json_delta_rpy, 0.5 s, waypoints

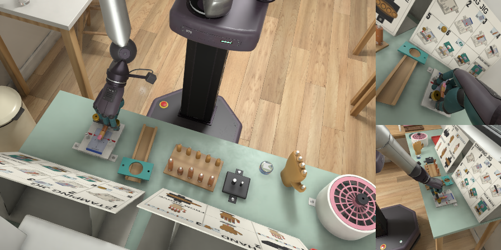R 419 -180 54, 0 0 -100, 99 -10 0, 10, tips 0 29 125, 29 64 126, 6 45 70, -10 42 62, -22 41 56. Base. Camera 909 142 942, -53 -10 -84, -29 95 7

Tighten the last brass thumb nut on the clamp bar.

{"arm": {"position": {"x": 0.1, "y": -0.1, "z": 0.0}, "rotation": {"roll": 0.2, "pitch": -0.2, "yaw": -0.4}, "grip": 0.00, "thumb": {"thumb_x": 9.2, "thumb_y": 11.8, "thumb_z": -0.6}, "index": {"index_x": -5.5, "index_y": -11.6, "index_z": -2.8}, "ring": {"ring_x": 0.0, "ring_y": 0.0, "ring_z": -0.8}, "little": {"little_x": 0.2, "little_y": 0.0, "little_z": 0.1}}, "base": {"forward": 0.1, "left": 0.5, "turn_left": 0.0}}
